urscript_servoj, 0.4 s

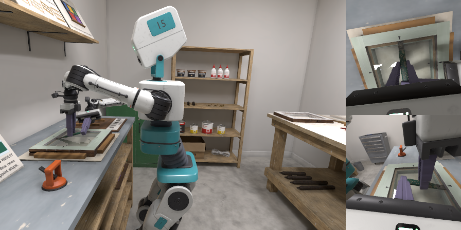R joints 70 48 -79 95 -42 54 -59, 446 -20 76, -12 90 -41, 97 2 -23, 0. L joints 109 1 -111 68 -66 79 63, 510 -20 67, 4 0 -100, 3 -100 0, 22. Torso joints 329. Base. Camera -1 1031 412, -2 -98 -21, -100 1 4
servoj([1.2178, 0.8312, -1.3791, 1.6602, -0.7362, 0.9372, -1.0370]) # right
rq_move(255) # right
servoj([1.9012, 0.0218, -1.9300, 1.1846, -1.1554, 1.3777, 1.0944]) # left
rq_move(211) # left
set_torso([0.329])
set_base([0.000, 0.000, 0.0000])

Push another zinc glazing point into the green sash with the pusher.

servoj([1.2142, 0.8323, -1.3741, 1.6504, -0.7363, 0.9416, -1.0341]) # right
servoj([1.8969, 0.0217, -1.9296, 1.1686, -1.1588, 1.3753, 1.0912]) # left
rq_move(255) # left
set_base([0.000, 0.000, -0.0002])
